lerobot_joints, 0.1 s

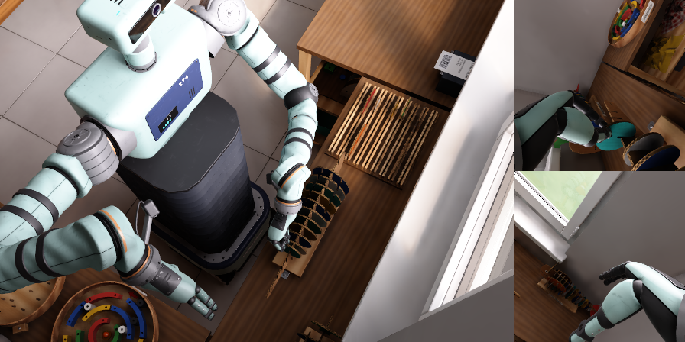R joints 119 100 -76 111 -113 102 -172, 430 -333 1279, 0 0 -100, 100 0 0, 81, tips 13 -10 103, 18 89 104, 3 90 105. L joints 50 13 -43 98 67 -83 -3, 458 -93 920, 33 -4 -94, -5 100 -6, 0, tips 13 -33 104, 14 -46 105, 5 -37 58. Torso joints 270. Base. Camera 649 -350 2091, -28 30 -91, 81 58 -7
{"right_j1.pos": 119.3, "right_j2.pos": 99.8, "right_j3.pos": -75.9, "right_j4.pos": 110.8, "right_j5.pos": -112.5, "right_j6.pos": 101.8, "right_j7.pos": -172.4, "right_grip.pos": 100, "right_thumb_x.pos": 12.6, "right_thumb_y.pos": -10.3, "right_thumb_z.pos": 103.3, "right_index_x.pos": 17.8, "right_index_y.pos": 89.0, "right_index_z.pos": 104.3, "right_middle_x.pos": 3.4, "right_middle_y.pos": 89.6, "right_middle_z.pos": 105.3, "left_j1.pos": 49.7, "left_j2.pos": 13.2, "left_j3.pos": -43.3, "left_j4.pos": 97.9, "left_j5.pos": 66.7, "left_j6.pos": -82.5, "left_j7.pos": -3.4, "left_grip.pos": 0, "left_thumb_x.pos": 13.3, "left_thumb_y.pos": -32.8, "left_thumb_z.pos": 104.4, "left_index_x.pos": 13.6, "left_index_y.pos": -45.9, "left_index_z.pos": 105.5, "left_middle_x.pos": 5.2, "left_middle_y.pos": -37.1, "left_middle_z.pos": 58.2, "t1.pos": 269.9, "forward.pos": 0.0, "left.pos": 0.0, "turn_left.pos": 0.0}

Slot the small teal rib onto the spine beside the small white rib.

{"right_j1.pos": 119.3, "right_j2.pos": 99.8, "right_j3.pos": -75.9, "right_j4.pos": 110.8, "right_j5.pos": -112.5, "right_j6.pos": 101.8, "right_j7.pos": -172.4, "right_grip.pos": 100, "right_thumb_x.pos": 12.6, "right_thumb_y.pos": -10.3, "right_thumb_z.pos": 103.3, "right_index_x.pos": 17.8, "right_index_y.pos": 89.0, "right_index_z.pos": 104.3, "right_middle_x.pos": 3.4, "right_middle_y.pos": 89.6, "right_middle_z.pos": 105.3, "left_j1.pos": 49.7, "left_j2.pos": 13.0, "left_j3.pos": -43.3, "left_j4.pos": 97.4, "left_j5.pos": 66.4, "left_j6.pos": -82.5, "left_j7.pos": -2.8, "left_grip.pos": 0, "left_thumb_x.pos": 14.6, "left_thumb_y.pos": -35.8, "left_thumb_z.pos": 103.3, "left_index_x.pos": 13.7, "left_index_y.pos": -42.4, "left_index_z.pos": 104.3, "left_middle_x.pos": 5.2, "left_middle_y.pos": -37.1, "left_middle_z.pos": 58.9, "t1.pos": 269.8, "forward.pos": 0.1, "left.pos": -0.1, "turn_left.pos": 0.0}
